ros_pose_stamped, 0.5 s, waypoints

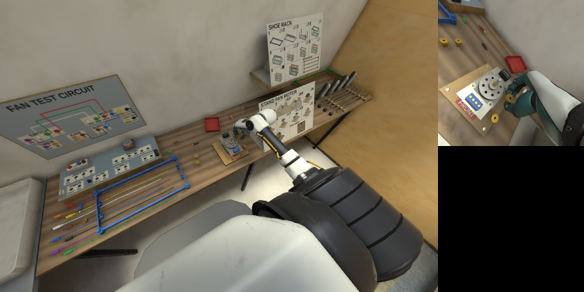R 452 -392 908, -1 1 -100, 96 29 -1, 14, tips 15 33 124, 24 61 125, 6 63 125, -10 42 57, -22 41 52. Base. Head -29 55. Camera 53 -38 1553, 50 -28 -82, -49 -87 0
pose: {position: {x: 0.4521, y: -0.3919, z: 0.9080}, orientation: {x: -0.595, y: -0.804, z: 0.002, w: 0.007}}
gripper: {position: 0.0141}
thumb: {thumb_x: 0.0152, thumb_y: 0.0329, thumb_z: 0.1241}
index: {index_x: 0.0237, index_y: 0.0612, index_z: 0.1253}
middle: {middle_x: 0.0061, middle_y: 0.0628, middle_z: 0.1246}
ring: {ring_x: -0.0099, ring_y: 0.0425, ring_z: 0.0570}
little: {little_x: -0.0219, little_y: 0.0413, little_z: 0.0519}
base: {forward: 0.0000, left: 0.0000, turn_left: 0.000}
head: {pan: -0.507, tilt: 0.958}

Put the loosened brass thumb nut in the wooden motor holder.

pose: {position: {x: 0.4849, y: -0.4108, z: 0.8687}, orientation: {x: -0.703, y: -0.711, z: 0.000, w: 0.006}}
gripper: {position: 0.0005}
thumb: {thumb_x: 0.0172, thumb_y: 0.0483, thumb_z: 0.1189}
index: {index_x: 0.0227, index_y: 0.0531, index_z: 0.1228}
middle: {middle_x: 0.0061, middle_y: 0.0556, middle_z: 0.1213}
ring: {ring_x: -0.0099, ring_y: 0.0435, ring_z: 0.0560}
little: {little_x: -0.0218, little_y: 0.0414, little_z: 0.0511}
base: {forward: -0.0002, left: 0.0001, turn_left: 0.000}
